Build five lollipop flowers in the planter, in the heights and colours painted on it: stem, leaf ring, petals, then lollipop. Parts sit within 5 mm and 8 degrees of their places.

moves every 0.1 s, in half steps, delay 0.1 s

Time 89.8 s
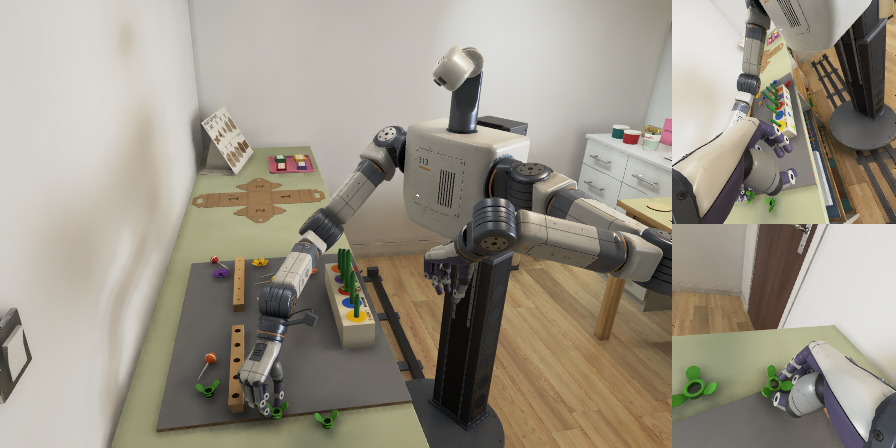C524 R466695449521596480444495417006t515531625i515560626m507544574r490540566l479539559e489643559 L556632464498600500541501409023t515472625i524434625m506434625r490460566l479461559e642603443

Rt500505499i501494498m500500498r500500498l500500498
R500498500m500500497r500500497
R500492500t500508498i501493498m500500497l501500497
R502478501500498500500t501508498m500500497r500500497
R500462503500494500500m500500497r500500497l501501498
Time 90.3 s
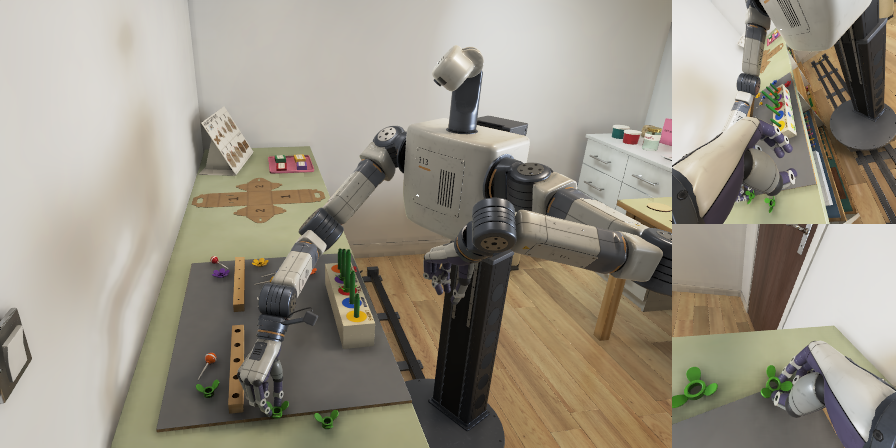C524 R466694449521596480444495417004t515532624i516558625m507544571r490540563l479539557e489643559 L556632463498600500541501409023t515472625i524434625m506434625r490460566l479461559e642603443

R503444507500486500500m500500497r500500497l500500498
R507428517500478500500m500500497l500500498
R516414529500472500500
R523410546500468500500m500500497r500501498l500501499e455484542
R531414559501464498500t501507498i501493498l500501499e454484551
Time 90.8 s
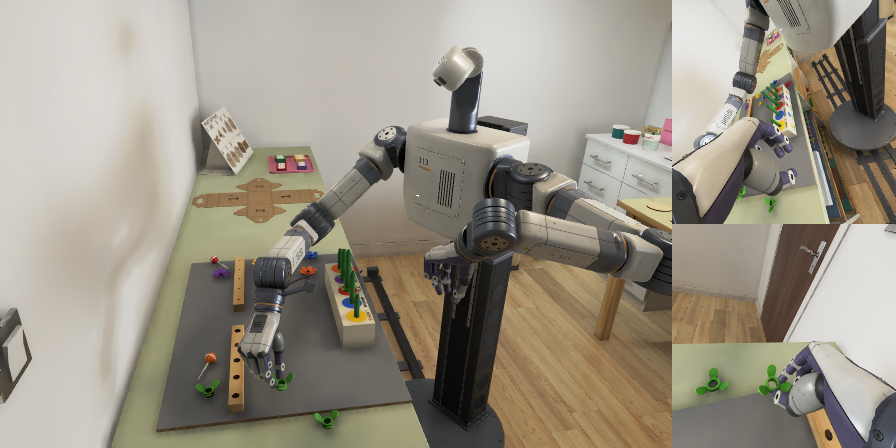C524 R469677453524596483459494409002t515533624i516557625m507544567r490540560l479540554e483640564 L556632463498600500541501409023t515472625i524434625m506434625r490460566l479461559e642603443

R536422570501460498500l500501498
R541432576501460498500m500501498r500501498
R544444579501460498500l500501499
R546452583501460498500
R547458586501460498500r499501499
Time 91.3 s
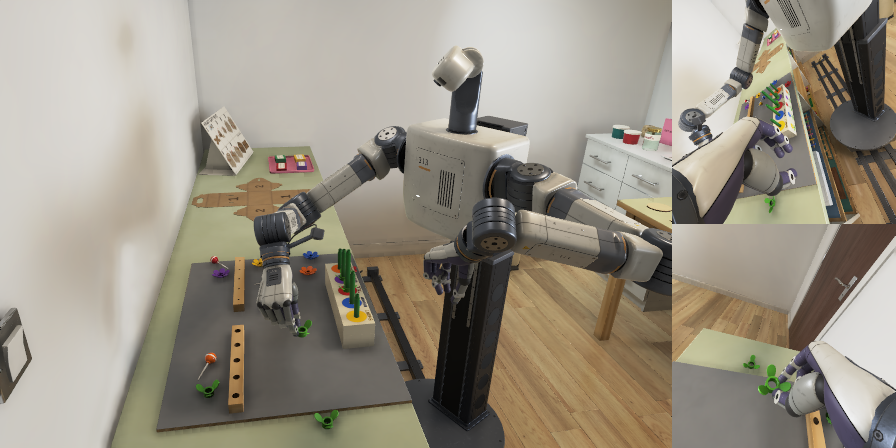C524 R479659473528596493492495400003t515533624i516557625m507545564r490541557l478541552e473638577 L556632464498600500541501409023t515472625i524434625m506434625r490460566l479461559e642603443

R547462588501460498500
R549468589501460498500
R551472591501460498500
R552476592501458498500
R554482593501460498500
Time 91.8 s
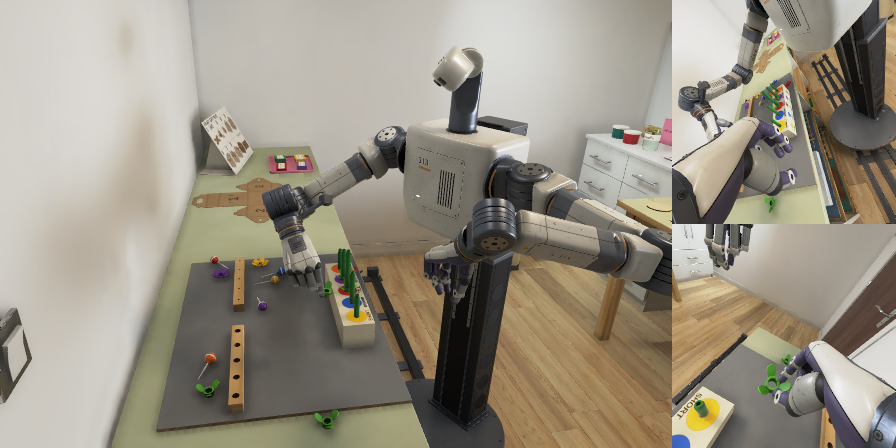C524 R491650496529596503526495404003t515533624i516557625m507545564r490542557l478542552e468639591 L556632464498600500541501409023t515472625i524434625m506434625r490460566l479461559e642603443

R554486596501462498500
R555494599502462497500
R553500597502464497500
R544508579501472498500
R530514551503482500500
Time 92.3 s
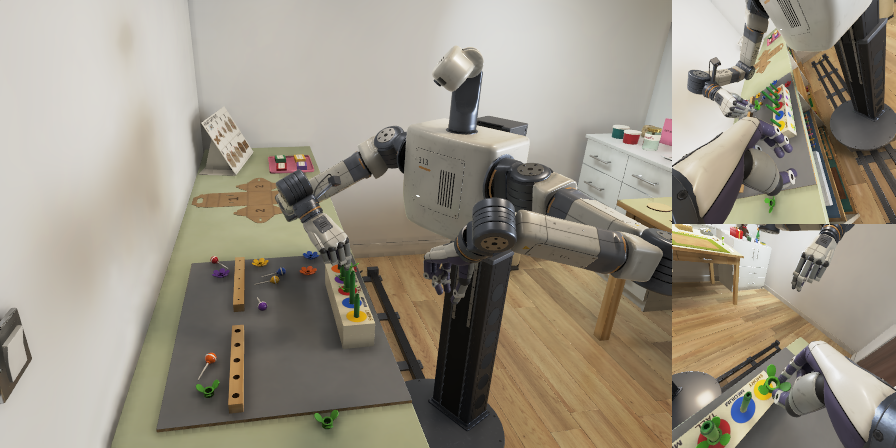C524 R505647521527596512556495417003t515533624i516557625m507545564r490542557l478542552e467641604 L556632464498600500541501409023t515472625i524434625m506434625r490460566l479461559e642603443

R514514525501490498500
R506514509501494498500
R503510502
R502510501
R500508500
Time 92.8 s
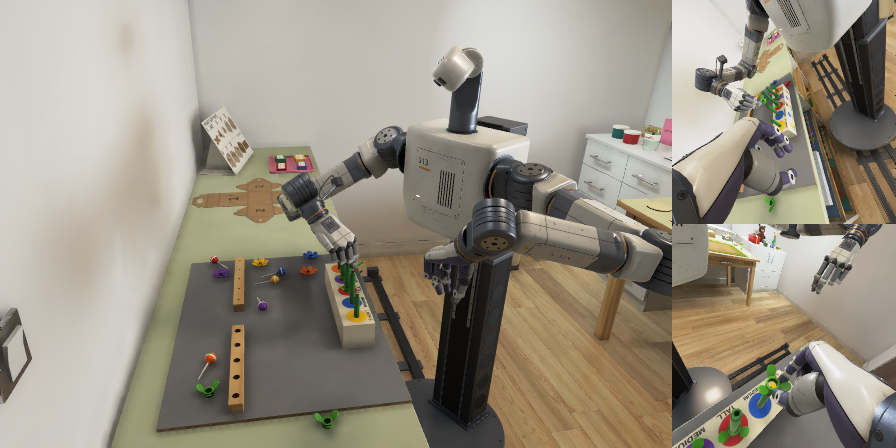C524 R508651526526595514562495422003t515533624i516557625m507545564r490542557l478542552e468643609 L556632463498600500541501409023t515472625i524434625m506434625r490460566l479461559e642603443

R500508500
R500506500
hold
hold
hold
R498502499501500496500
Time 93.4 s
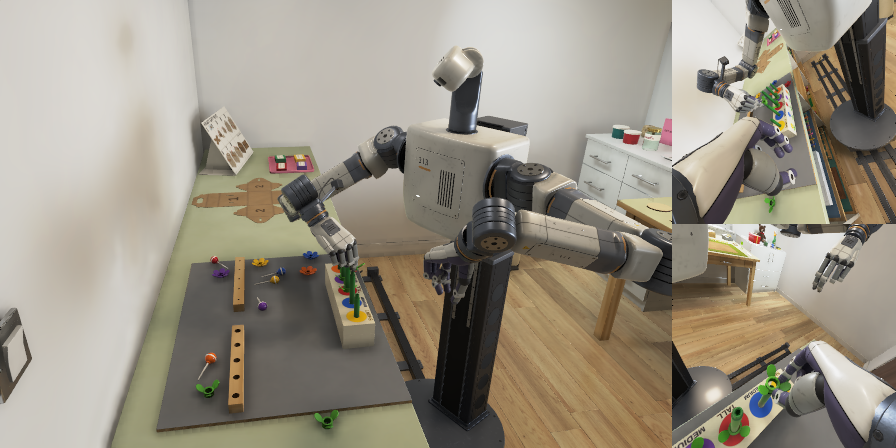C524 R508652526526595515562495422003t515533624i516557625m507545564r490542557l478542552e468643609 L556632464498600500541501409023t515472625i524434625m506434625r490460566l479461559e642603443

R495506496503500490500
R495510496502500487500
R497512498
R498512499
R500512500
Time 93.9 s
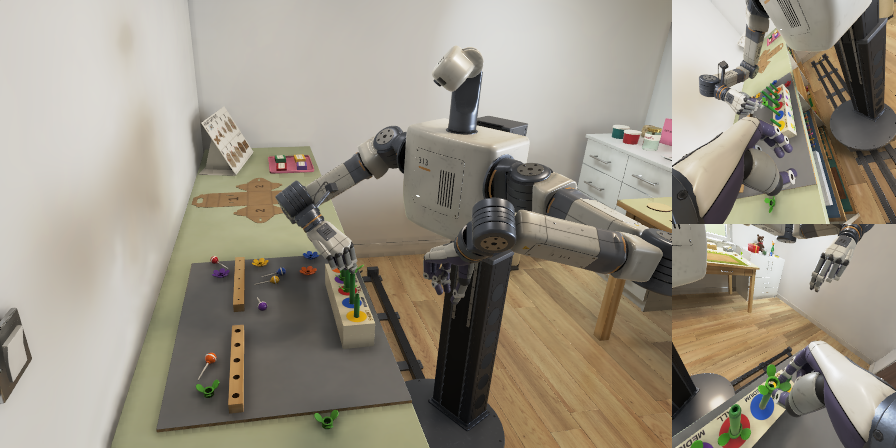C524 R507654526532593516561492422003t515533624i516557625m507545564r490542557l478542552e469645610 L556632463498600500541501409023t515472625i524434625m506434625r490460566l479461559e642603443

R500512500
R500512500
R500512500
R500508500
R500504500
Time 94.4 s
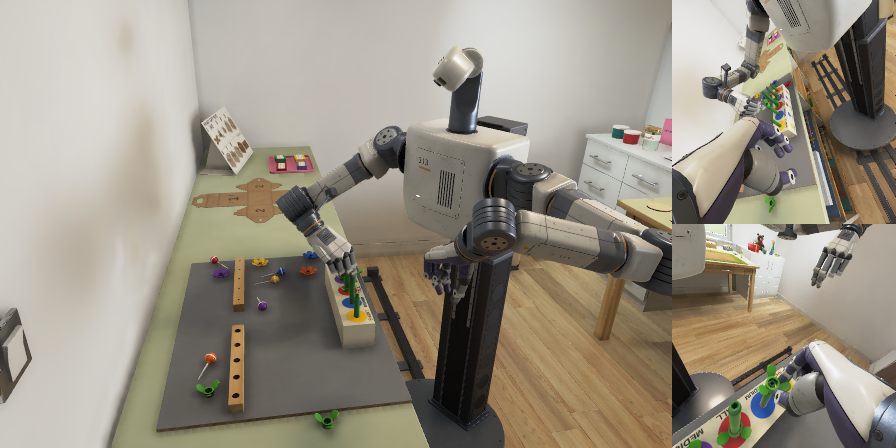C524 R507657526532593516561492422003t515533624i516557625m507545564r490542557l478542552e470646610 L556632463498600500541501409023t515472625i524434625m506434625r490460566l479461559e642603443

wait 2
R500502500
R500516500
R500532500
R500550500
R500560500
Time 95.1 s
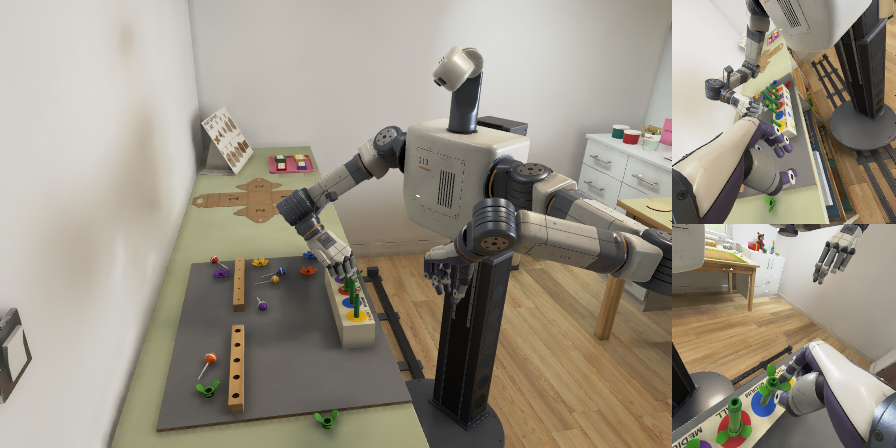C524 R507661526532593516561492422003t515533624i516557625m507545564r490542557l478542552e471647611 L556632463498600500541501409023t515472625i524434625m506434625r490460566l479461559e642603443

R499564502
R500558500
R500544500
R500530500
R500518500
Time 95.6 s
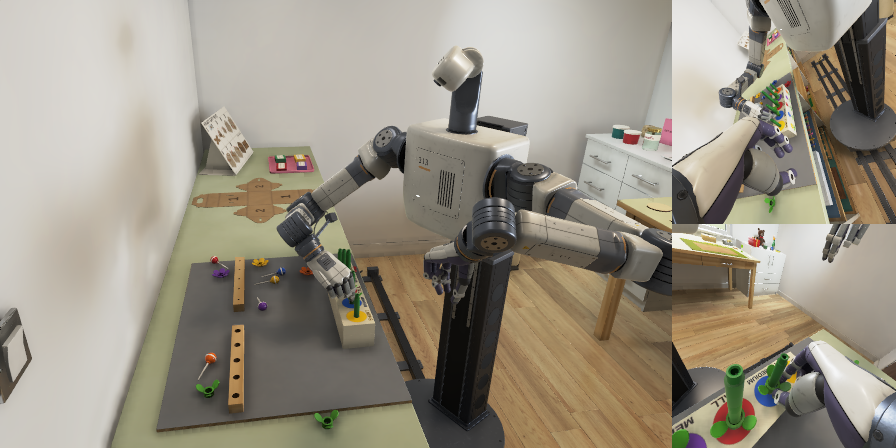C524 R507675526533593516562492422003t515533624i516557625m507545564r490542557l478542552e475652614 L556632464498600500541501409023t515472625i524434625m506434625r490460566l479461559e642603443

R500510500
R500504500
hold
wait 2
Lt500501500i499498501m500501500
Lt500509502i499488503m499507496
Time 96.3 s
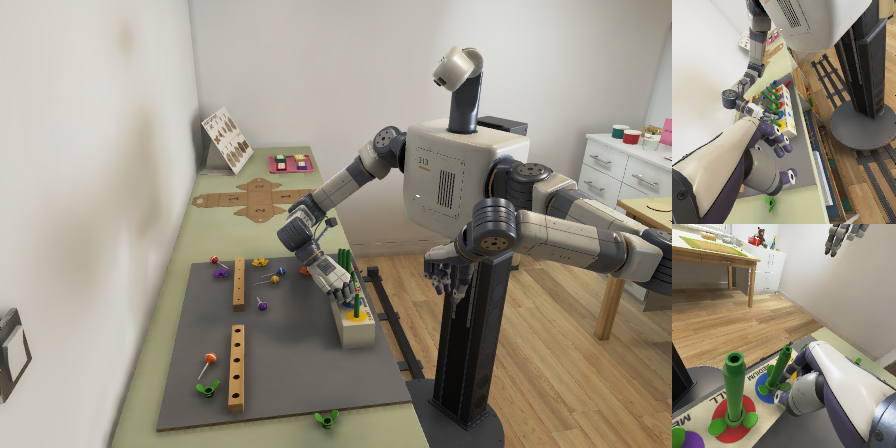C524 R507678526532593516561492422003t515533624i516557625m507545564r490542557l478542552e476653615 L556632464498600500541501409023t515472625i524434625m506434625r490460566l479461559e642603443

Lt500523502i496474502m499518478
Lt500533499i496467498m500520462
Lt500531497i493473496m499514461
hold
Lm501501490
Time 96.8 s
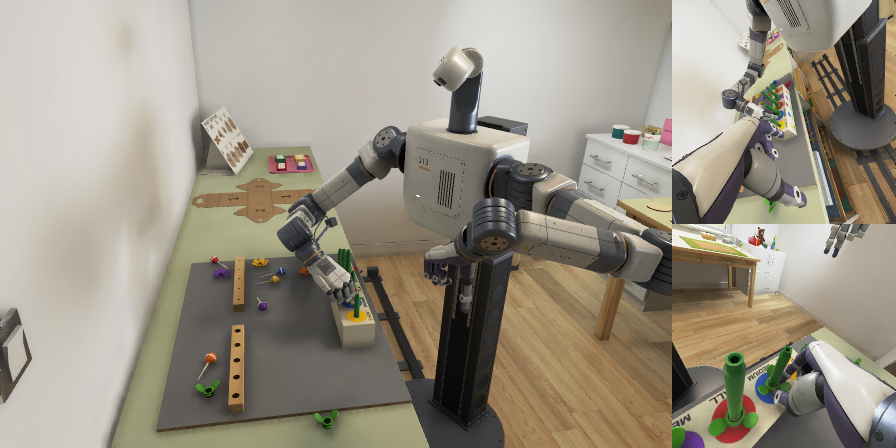C524 R507678526532593516561492422003t515533624i516557625m507545564r490542557l478542552e476653615 L556632464498600500541501409066t515508624i518397625m505457583r490460566l479461559e642603443

Li498499499m501500495
Lm501499495
hold
hold
hold
hold
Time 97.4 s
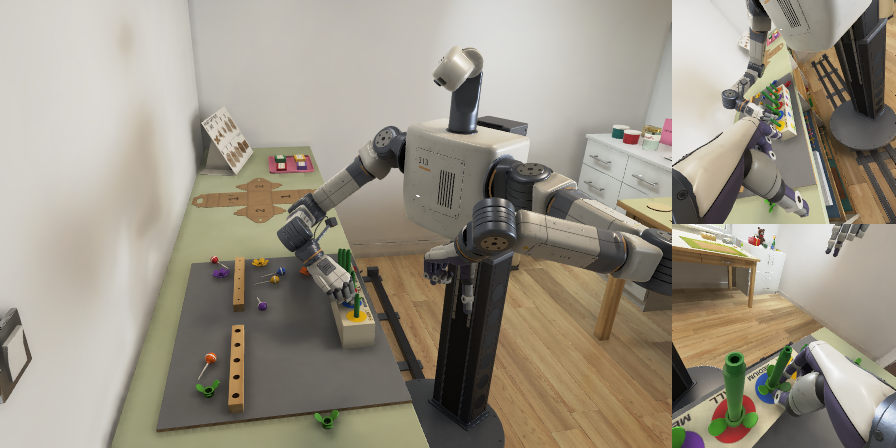C524 R507678526532593516561492422003t515533624i516557625m507545564r490542557l478542552e476653615 L556632464498600500541501409070t515512623i515399625m506456574r490460566l479461559e642603443

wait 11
Rt501505498i501495498 L492508497501496498500t500492501i500503500
R500498500t500502499i500498499 L480516493501490496500t500484501i500511500
R500496500t500499500i500501500 L463528486504482491500t500485501
R498494499t500497500i500503500 L447540481508474489500t500487500i500506499e462510488
R497490498t500495500i499505500e492490497 L430552474511464488500t500487500i500508499
R497484498t500489500i499513500m500498503r500500503l501498502 L417556468512456487500t500486500i500512500
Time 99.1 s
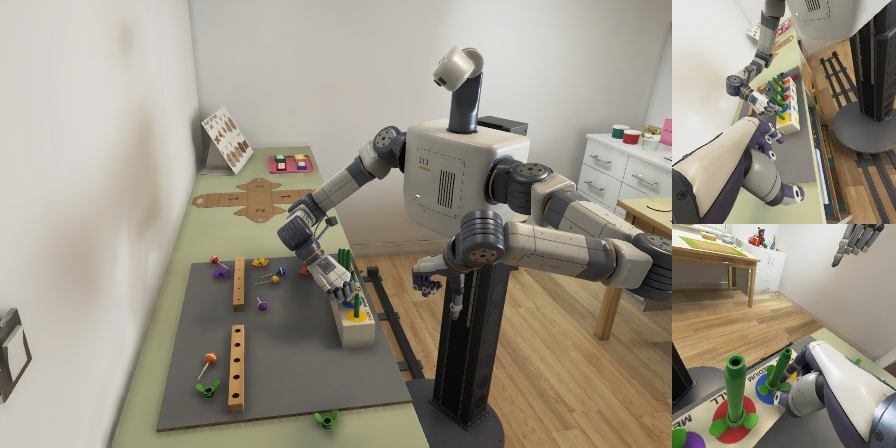C524 R507677526532593516561492422005t515532624i516558625m507545564r490542557l478542552e475653615 L549638461504600504552501415047t515496624i515410625m506456574r490460566l479461559e636605441

R494470498t500494500i499510500m500499503r500499504l500499503 L411558466516450484500t500489500i500512500
R491454499500504500500m499499507l500500504 L410560465518448486500t500497500i500505500
R482430502500512503500m499500506r501498504l500499503 L412562464519446487500t500499500i500505500
R473410507499520504500m500500503l500500502 L412562464520446490500t500499500
R462406522498524506500m500500502r500499503l500500502 L417562465523444492500i500504500
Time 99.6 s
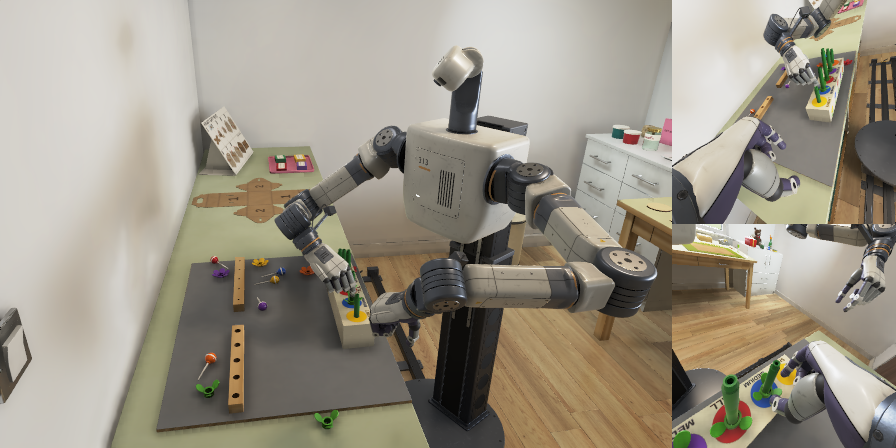C524 R505667526532594515559492419018t515524624i515570625m506543570r490541561l478540556e472648614 L527653453512597523583503445028t515483624i515423625m506456574r490460566l479461559e620611438

R453414535500526507500t500500501m500500502 L419566466524444495500t500498500i500501500
R443428548501526506500r500501503l501499503 L420570467522446496500t501496499i501505499e460534508
R437438556501528506500m500500502r500500502l501499502 L425576468521446498500t500499500i500499500e459536510
R432452564501528506500r500500501 L432582471522448501500i500499500e466542513
R431462569501528506500 L443588476520450502500
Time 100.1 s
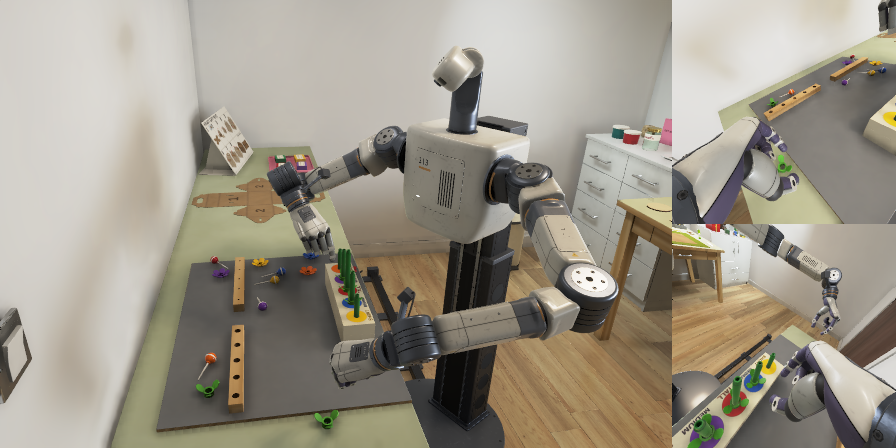C524 R492646535529595507539495408018t515524625i515570625m506543573r490540566l479539559e467637626 L506670445500589545599504491022t515479624i516428625m506456574r490460566l479461559e608620440

R430472573501528506500 L460580481518458503500
R431478576503528507500 L475570487514466505500
R429482577503528507500 L489552495508478503500
R431484576504528505500 L497536500503488502500
R429484577504528505500 L500520497
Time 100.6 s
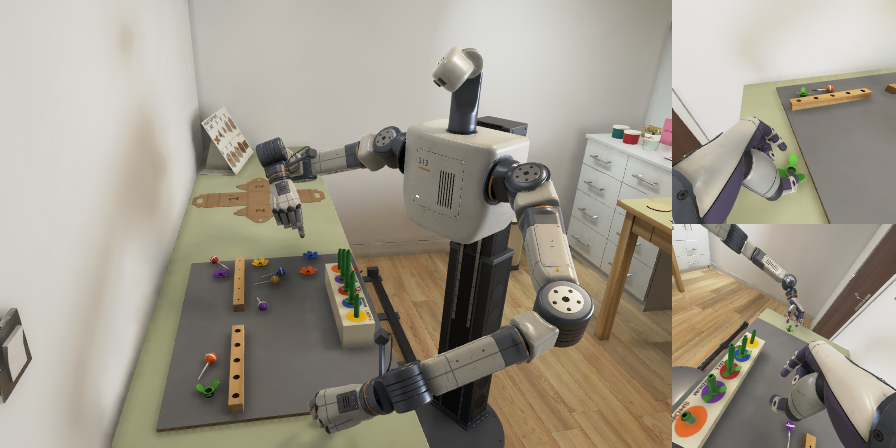C524 R473639553525597501514497401017t515524625i515570625m506543574r490540566l479539560e471625650 L496689441482581555597505524024t515481624i515426625m506456574r490460566l479461559e603631444

R432484574504526505500 L500512500
R439480564502522504500 L500504500
R449480550502516504500
R465484534502510504500
R479490519502506501500
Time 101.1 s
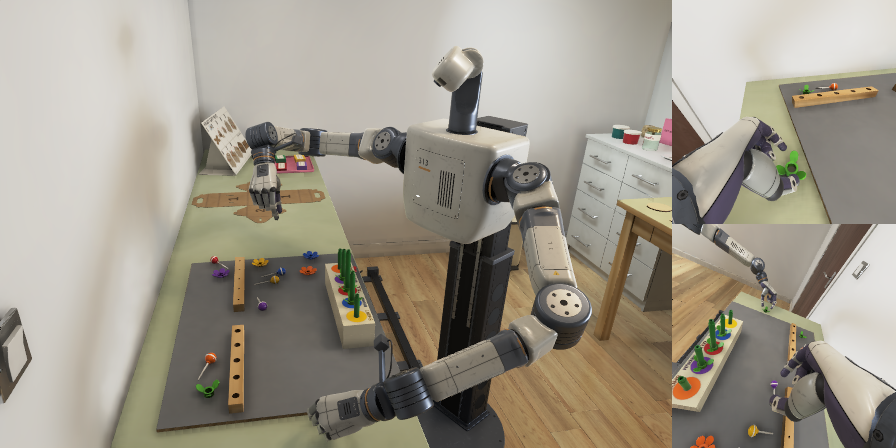C524 R456634571521598498493499400017t515524625i515570625m506543574r490540566l479539560e479609667 L496692441480581555596506526024t515481624i515426625m506456574r490460566l479461559e603633445

hold
hold
R500500500
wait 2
L500512500501500498500t500495500i499504500
L500524500
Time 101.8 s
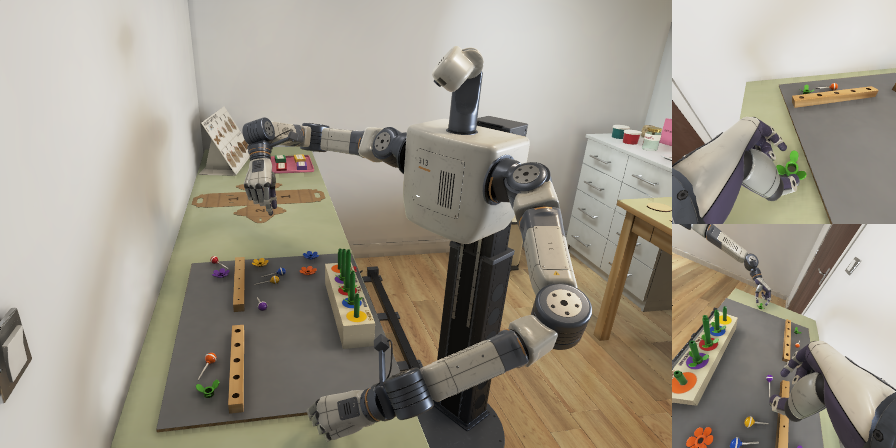C524 R454632573520598498490500401017t515524625i515570625m506543574r490540566l479539560e480606669 L496692441480581555596506526024t515481624i515426625m506456574r490460566l479461559e603633445

L500530500t500495500i500505500
L500524500t500496500i500505500
L500514500t500496500i500505500
L500508500t500496500i500505500
Lt500496500i500505500
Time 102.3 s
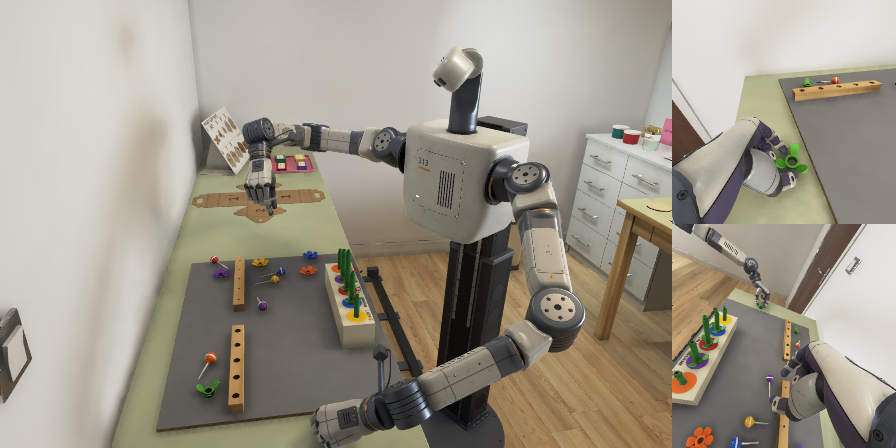C524 R454633573520598498490500400017t515524625i515570625m506543574r490540566l479539560e480606669 L496697441481581555596505526015t515474624i515432625m506456574r490460566l479461559e602636446

Lt500496500i501505500
Lt500495500i501505500
Lt499495500i500505500
Lt499495500i500505500
Lt499497499i500503499
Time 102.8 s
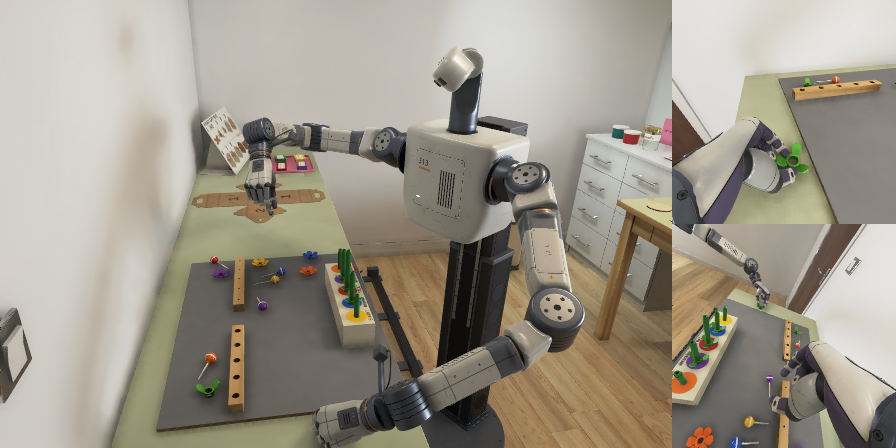C524 R454632573520598498490500400017t515524625i515570625m506543574r490540566l479539560e480606669 L496698441481581555596505526007t516470625i516439626m506456574r490460566l479461559e602636446

Lt499493497i501506497m500500498r500499498l500499498
L498498499t499491497i501507497m500500497r500500497l501500497
R500500500 L498492499t500493498i501505499m500500497r500500497l501500497
L499478502502504501500t500495499i500504499m500500497r500500497l501500498
L500464503502508501500m500500497l500499498e500478490
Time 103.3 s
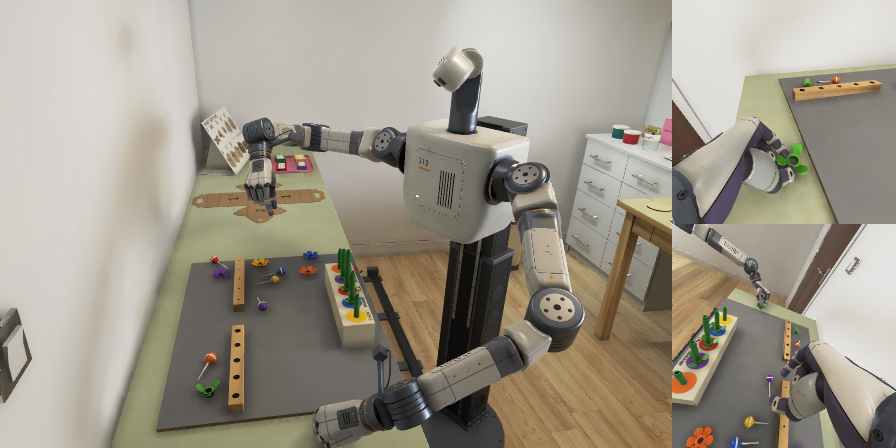C524 R454633573520598498490500401017t515524625i515570625m506543574r490540566l479539560e480606669 L496697441481581555596505526005t515468624i516440625m507456571r490460563l479461557e602636446

L500444507500514500500i501505499m500500497r500499498
L501424513500522500500t501495499
L503414527500530500500
L505410541500534500500
L509414556500536500500
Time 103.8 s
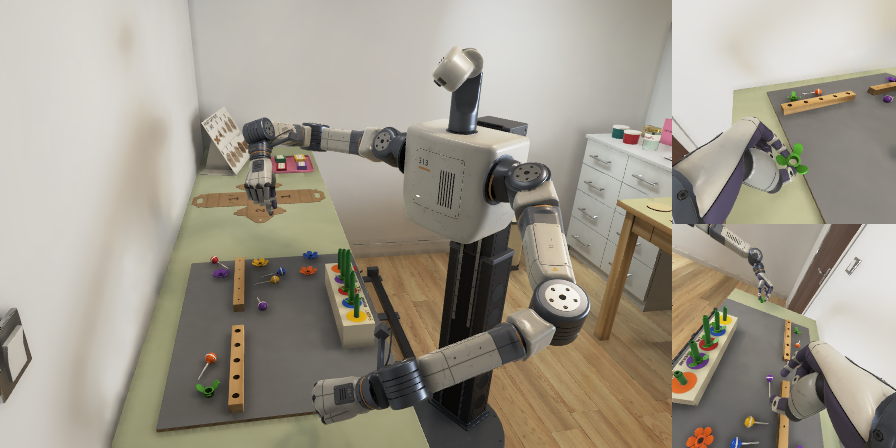C524 R454632573520598498490500400017t515524625i515570625m506543574r490540566l479539560e480606669 L496681444489581558599505511005t515468624i516440626m507456568r490459561l479460555e601629443

L511420567501538498500t501494498i501506498e491466491
L512432575501538498500t501493498m500500499r500499499l500499499e486468492
L512442583501538498500t501492498i501508497m500500498r500499498l500499498
L512454585500536500500t501491498m500500497r500499498
L513460591500538500500r500499498l500500498
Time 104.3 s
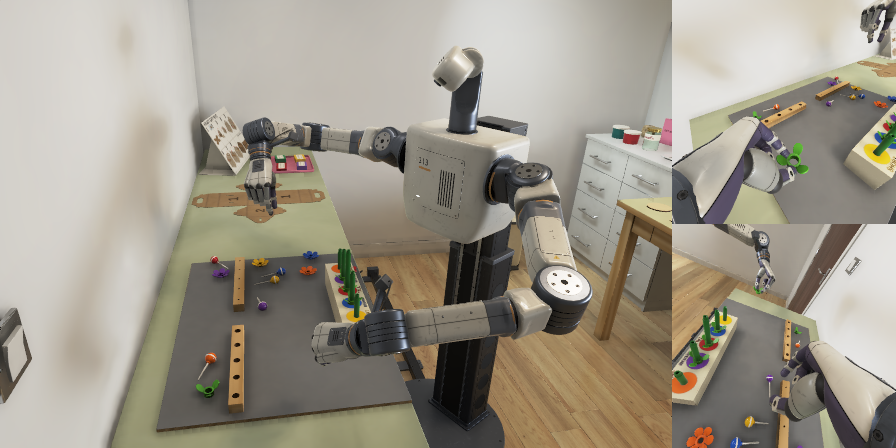C524 R454632573520598498490500400017t515524625i515570625m506543574r490540566l479539560e480606669 L500662462509581558598504478005t516468624i516441625m507456567r490458560l478459554e598621441

L515468595501538498500r500499498
L516476598501538498500m500499499
L516482601501536498500e465496507
L517486603500536500500t501493498i501507498l500499500e464496509
L518494604500536500500t501495499i501504499m500501501l501500501e459502512
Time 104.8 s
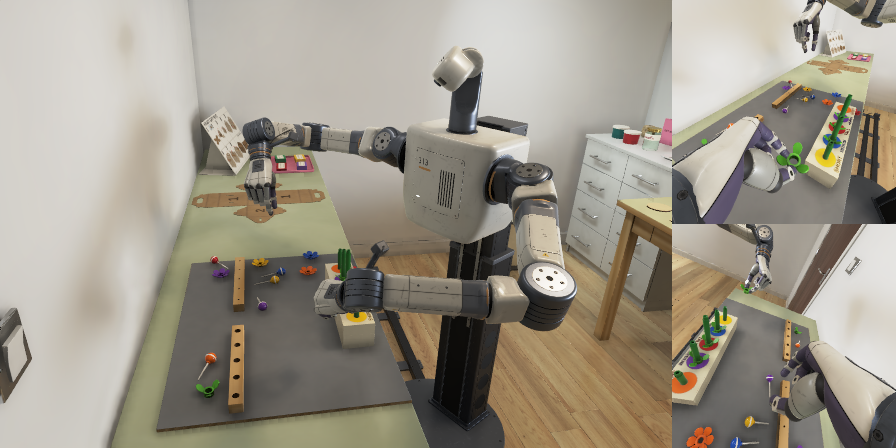C524 R454633573520598498490500400017t515524625i515570625m506543574r490540566l479539560e480606669 L505655486528581552585504447005t516468624i516441625m507455564r490457557l478459552e591620442

L520506606501536498500m500501502r500501502
L516514588501528498500t500495499m500501503l501501502
L511518560502518501500i500505499r500501502
L507516532502510501500
L502514514500506500500
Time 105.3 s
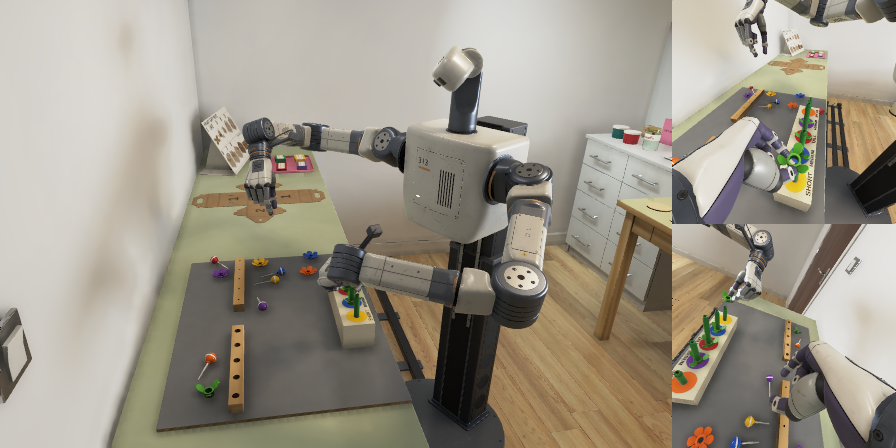C524 R454633574520598498490500400017t515524625i515570625m506543574r490540566l479539560e480606669 L509656509541581542568504427005t516468625i516440626m507456567r490458559l479460554e582623446

L499512504
L499510502
L500510500
L500508500
L500506500
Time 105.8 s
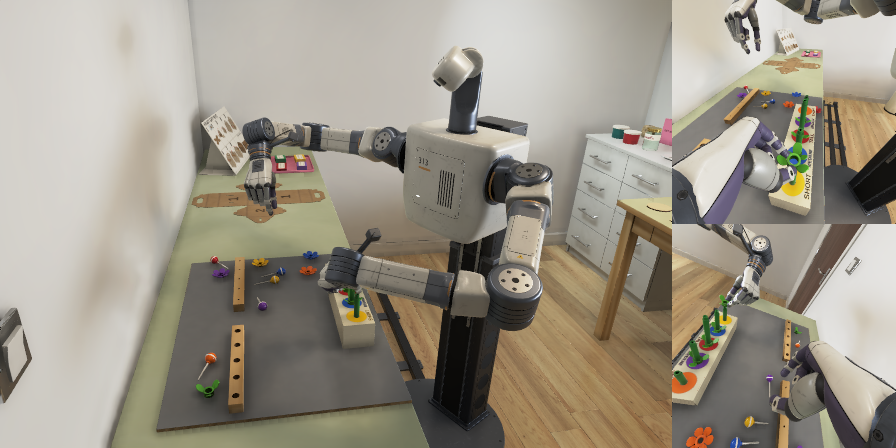C524 R454633573520598498490500400017t515524625i515570625m506543574r490540566l479539560e480606669 L509659511542581541566504425005t516468625i516440626m507456567r490459560l479460554e581624447

hold
hold
hold
L501500498501498498500
L502502497501492498500
L504504495502486497500
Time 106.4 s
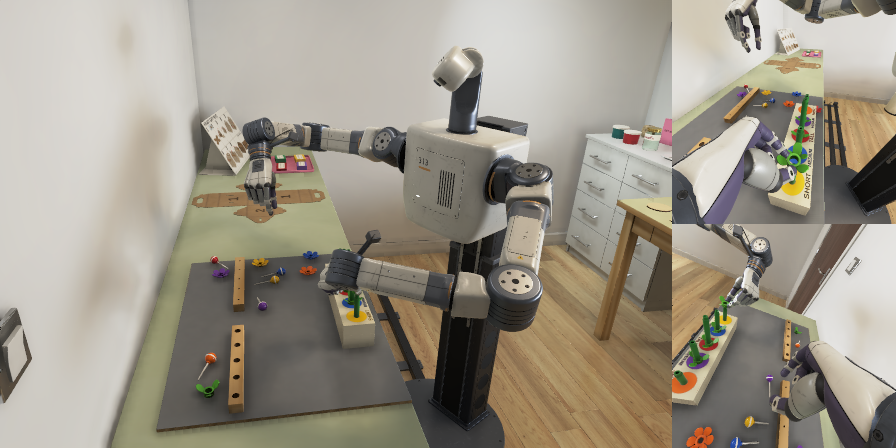C524 R454633573520598498490500400017t515524625i515570625m506543574r490540566l479539560e480606669 L510660511542580542567504426005t516468625i516440626m507456567r490459560l479460554e581625447

L504504495502484497500
L504504495502488497500
L501508498
L500512500500498500500
L500512500
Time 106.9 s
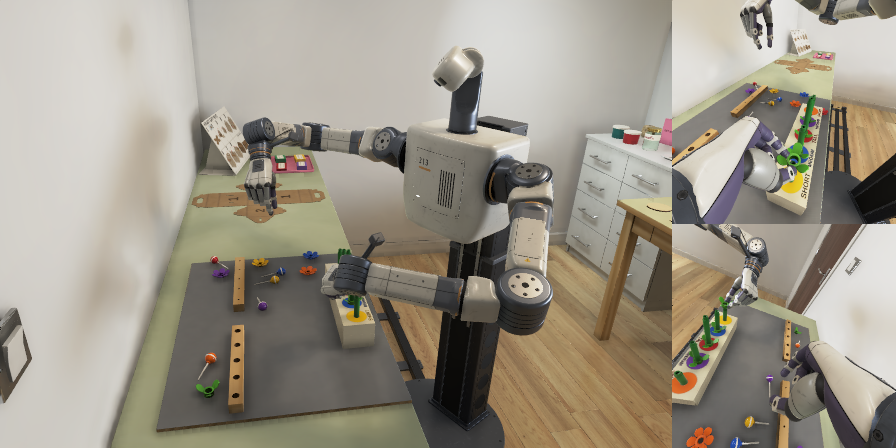C524 R454632573520598498490500400017t515524625i515570625m506543574r490540566l479539560e480606669 L510661510540579547573503432005t516468625i516440626m507456567r490459560l479460554e585626446

L500512500
L500512500
L500512500
L500510500e501498498
hold
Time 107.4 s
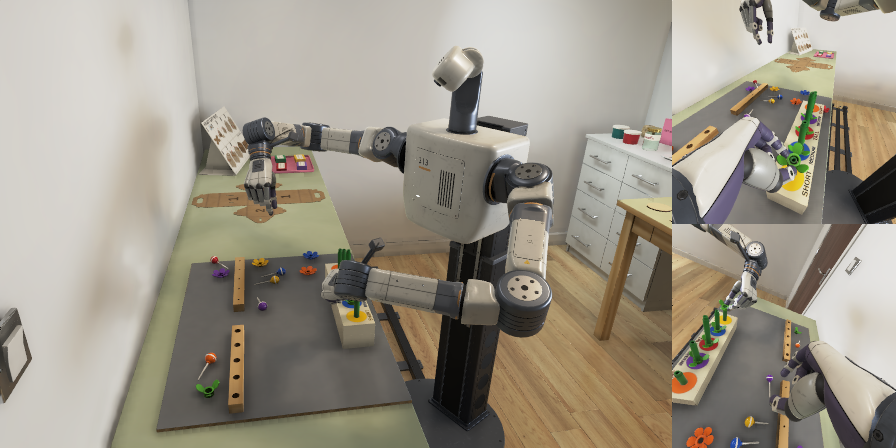C524 R454632573520598498490500400017t515524625i515570625m506543574r490540566l479539560e480606669 L510664510540579547574503432005t516468625i516440626m507456567r490459560l479460554e585627446

hold
hold
L500514500
L500532500
L500546500
L500548500
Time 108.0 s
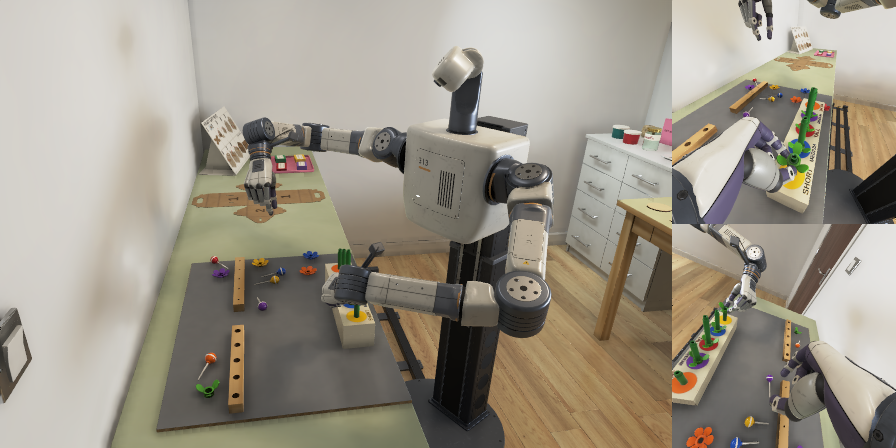C524 R454632573520598498490500400017t515524625i515570625m506543574r490540566l479539560e480606669 L510668510540579547574503432005t516468625i516440626m507456567r490459560l479460554e585628447

L500542503
L500530503
L500518500
L500510500
L500506500
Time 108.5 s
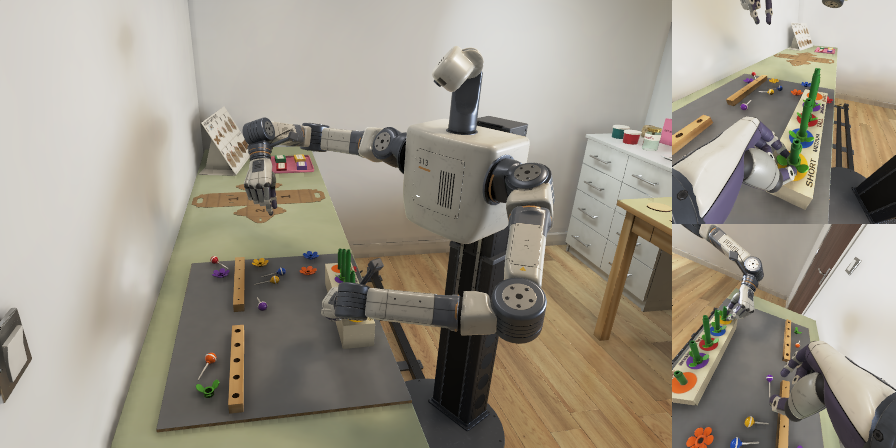C524 R454632573520598498490500400017t515524625i515570625m506543574r490540566l479539560e480606669 L510677511540579547574503432005t516468625i516440626m507456567r490459560l479460554e585633449

hold
hold
hold
L500498500t500498499i500503499
Lt499500500i500501500
L500496497t500502500i500498500
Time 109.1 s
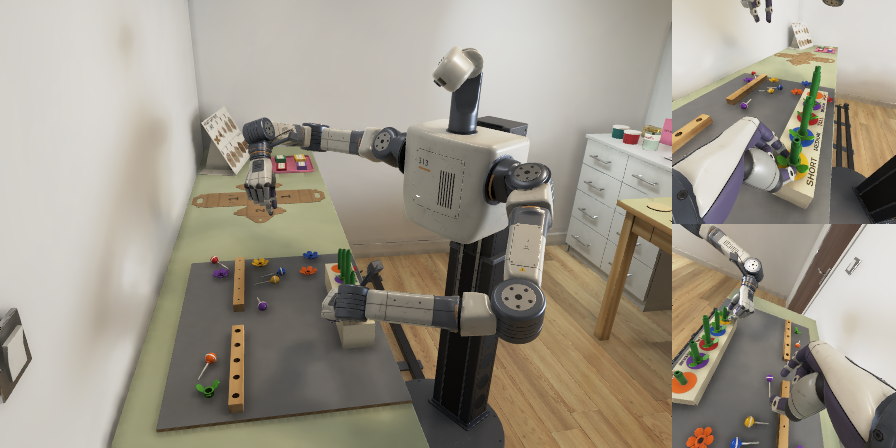C524 R454632573520598498490500400017t515524625i515570625m506543574r490540566l479539560e480606669 L510678511540579547574503432005t516469625i516440626m507456567r490459560l479460554e585633449

L500494497t500504500i499495500
L498490496t500509500i499489500m500500502r500500502l500500501
L497484498t500506500i500491500l500500502
L493472493m500500502e497480493
L495460486m499500502r500500502l500500502
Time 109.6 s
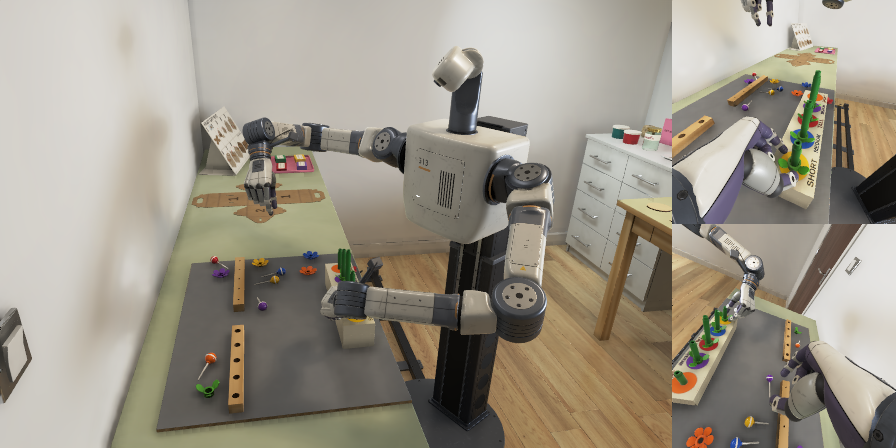C524 R454632573520598498490500400017t515524625i515570625m506543574r490540566l479539560e480606669 L510675510540579547574503432018t515476625i515430626m507456569r490459561l479460555e585632448

L503444472m499500502
L515434462i500501500m500500502r499500502l500500502
L531430446m500500502r499500502
L547436438m500500502
L556442432m500500502l500500501e563464474
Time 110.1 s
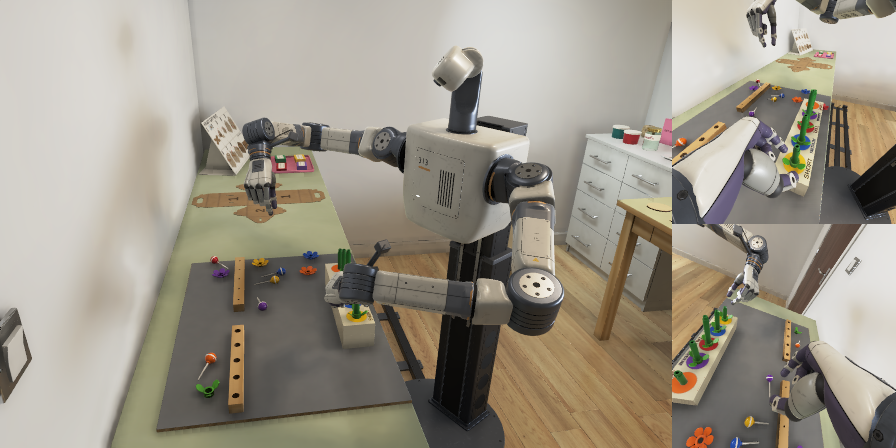C524 R454633573520598498490500400017t515524625i515570625m506543574r490540566l479539560e480606669 L514659500539579547574503433018t515476625i516430626m506456572r490459564l478460558e589625444

L560446430m500500502r500501501e565466478
L562450431e567468482
L565454431l501501501e567470486
L566456432r500501501e566474491
L566458432e563474494
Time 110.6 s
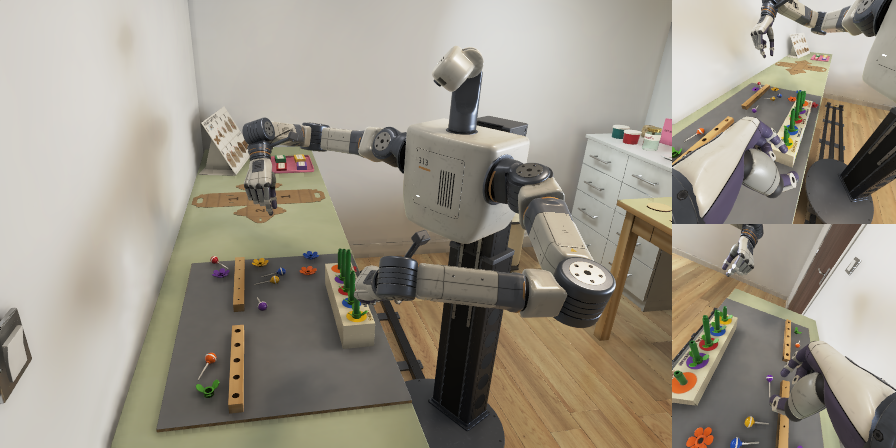C524 R454632573520598498490500401017t515524625i515570625m506543574r490540566l479539560e480606669 L530646482539579547574503433018t515476625i516430626m506456574r490460565l478460559e606616439

L567458430
L563458432
L556460439
L544466453
L529476467
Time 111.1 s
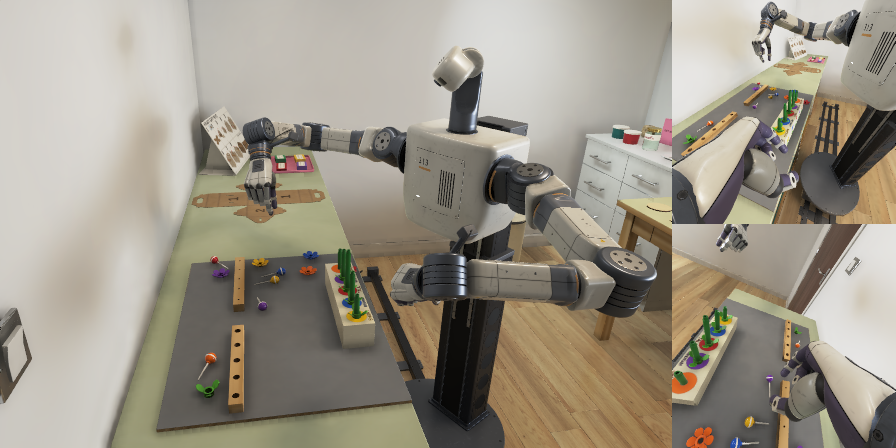C524 R454632573520598498490500401017t515524625i515570625m506543574r490540566l479539560e480606669 L546635466539579547574504433018t515476625i516430626m506456574r490460566l479461560e621610438

L517484480
L507494490
L502498497
hold
hold
B500500498
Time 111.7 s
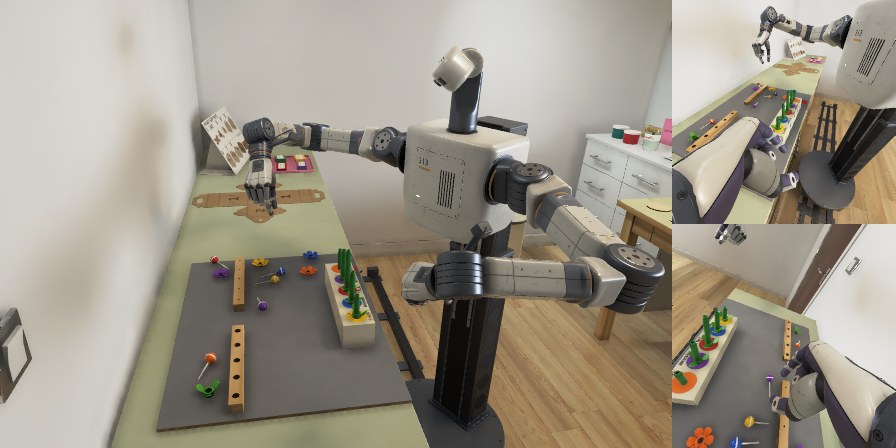C524 R454632573520598498490500400017t515524625i515570625m506543574r490540566l479539560e480606669 L549633462540579547574503432018t515476625i516430626m506456574r490460566l479461560e624609439

B500501493
B500501485
B501501477
B502502470
B502503462
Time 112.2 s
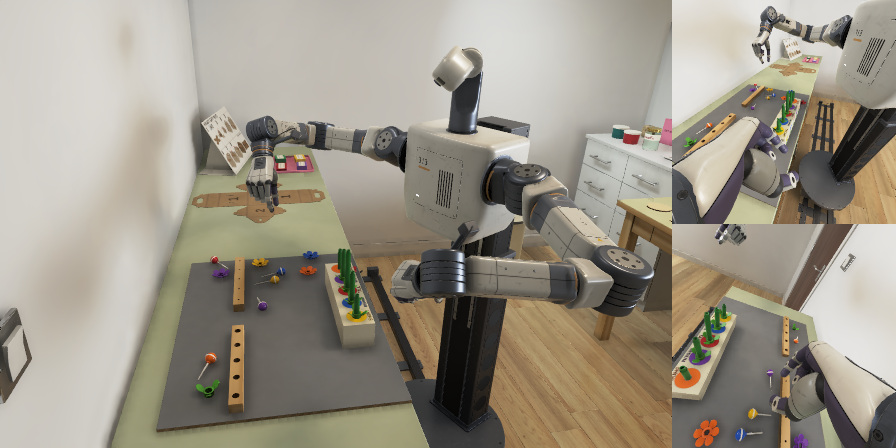C524 R454632580520598497485500401017t515524625i515570625m506543574r490540566l479539560e484606673 L544633464542579545570503429018t515476625i516430626m506456574r490460566l479461560e619609437

B501504455
B501505448
B502505442
B503505437
B502506432
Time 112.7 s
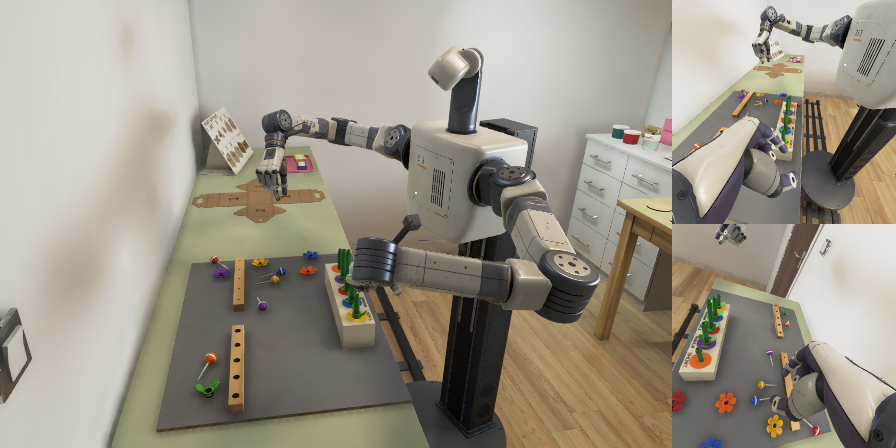C524 R458632603519598493466500406017t515524625i515570625m506543574r490540566l479539560e503606688 L524633472550579536555503417018t515476625i516430626m506456574r490460566l479461560e594609432

B501507428
B502508424
B502508420
B500509418
B500509418
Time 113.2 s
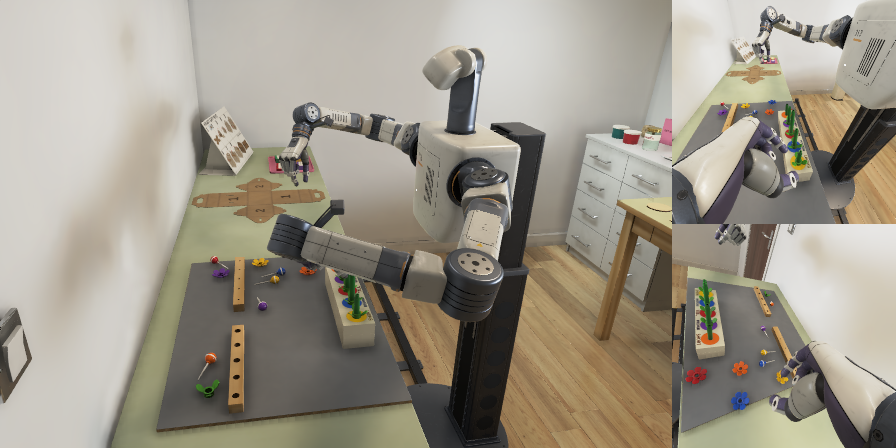C524 R472632635516598488441500419017t515524625i515570625m506543574r490540566l479539560e538606703 L498633491558579521530503405018t515476625i516430626m506456574r490460566l479461560e555609432

B500509416
B499508417
B499508418
B498508420
B497508422
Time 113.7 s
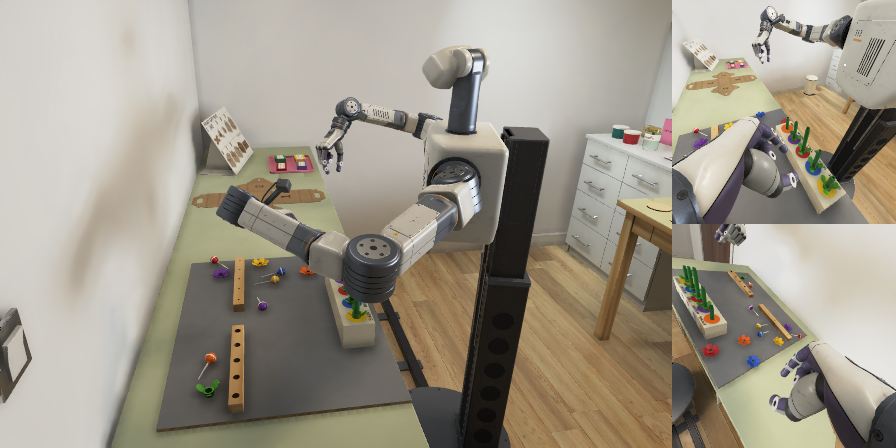C524 R498633664512598483419500441017t515524625i515570625m506543574r490540566l479539560e583606708 L479633519562579502499503400018t515476625i516430626m506456574r490460566l479461560e515609445

B498507425
B498506430
B497506434
B497505438
B497504443
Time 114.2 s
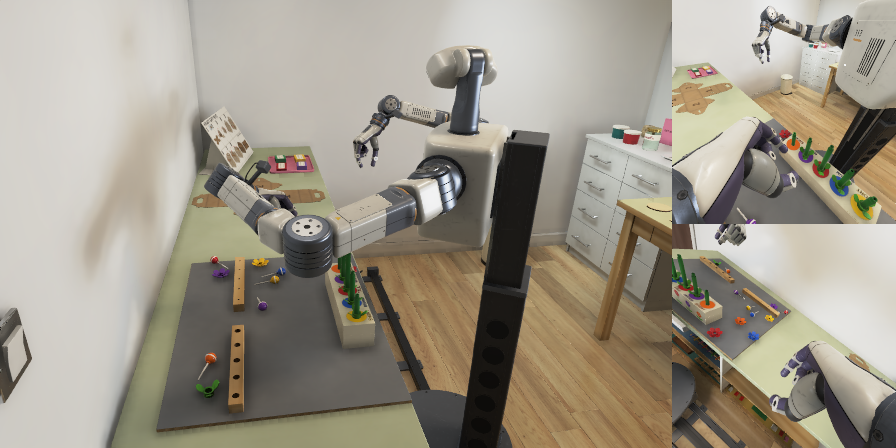C524 R529633682507598481406500465017t515524625i515570625m506543574r490540566l479539560e623606701 L471633547560579485472503404018t515476625i516430626m506456574r490460566l479461560e485609467

B497504450
B498503457
B498502464
B498502472
B499502479
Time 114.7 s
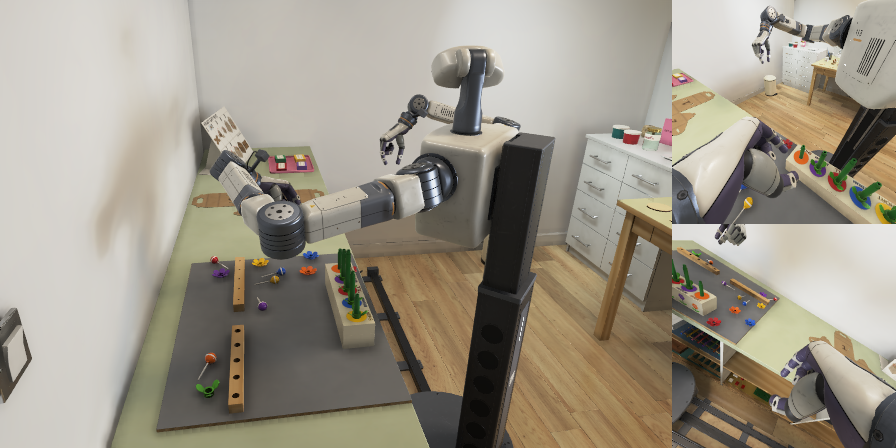C524 R550632688504598480402500481017t515524625i515570625m506543574r490540566l479539560e648606691 L471633565556579475456503410018t515476625i516430626m506456574r490460566l479461560e471609485

B499501487
hold
hold
hold
hold
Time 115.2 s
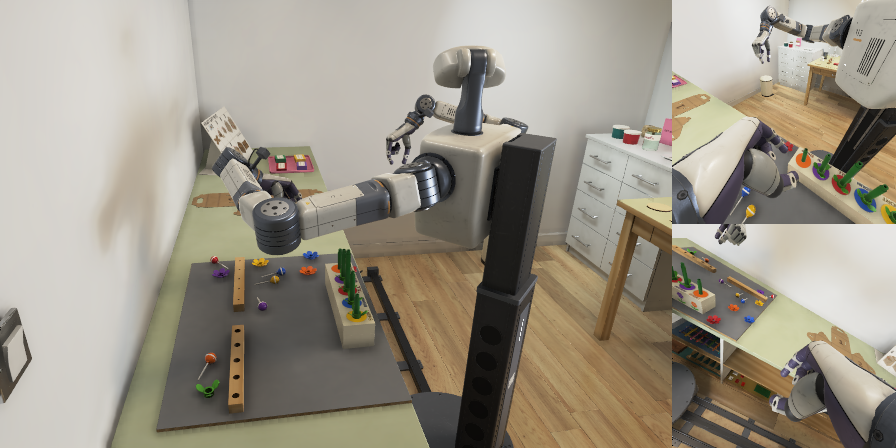C524 R555632689503598480401500484017t515524625i515570625m506543574r490540566l479539560e653606688 L471633568555579474453503412018t515476625i516430626m506456574r490460566l479461560e468609490

hold
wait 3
L499502502500498500500
L496502505502496501500e500512503
L497504508502494501500e503516500
L497506508502492501500e503516500
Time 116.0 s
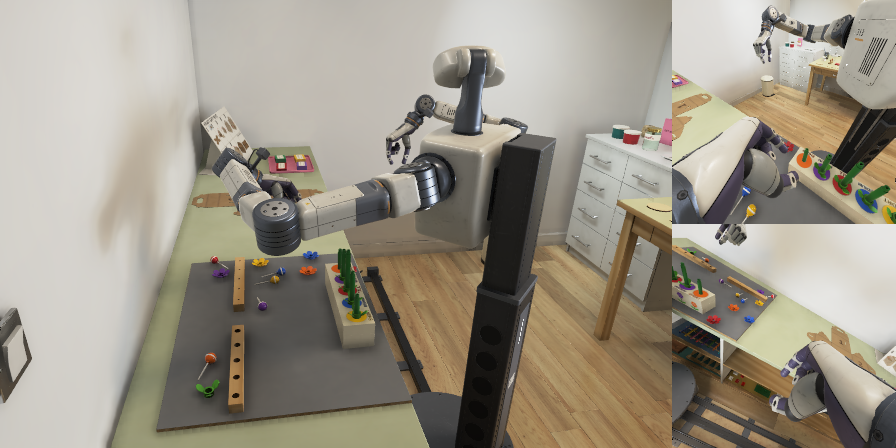C524 R554632689503598480401500484017t515524625i515570625m506543574r490540566l479539560e653606688 L471633568556579475455503411018t515476625i516430626m506456574r490460566l479461560e468610490

L495506506500490503500e504518498
L494506508502488501500e505520496
L491506509502486501500e507526497
L490508510502484501500e508528496
L486508509503482502500e510532497
